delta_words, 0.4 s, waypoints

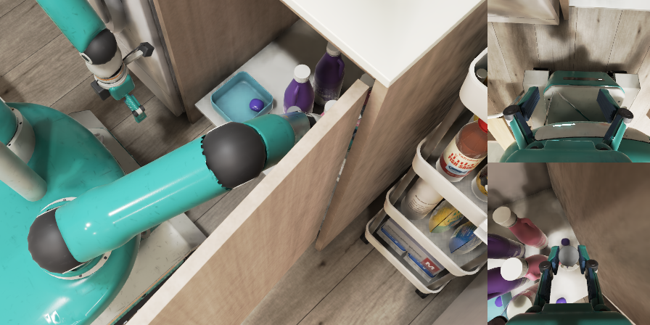R 214 1111 494, 62 75 24, 35 0 -93, 32. L -309 1095 587, 0 100 0, 68 0 -74, 96. Camera 1432, -3 93 37, 100 4 0

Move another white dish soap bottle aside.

R right 10 up 30 away 10 tipaway 0 close 17 L near 1
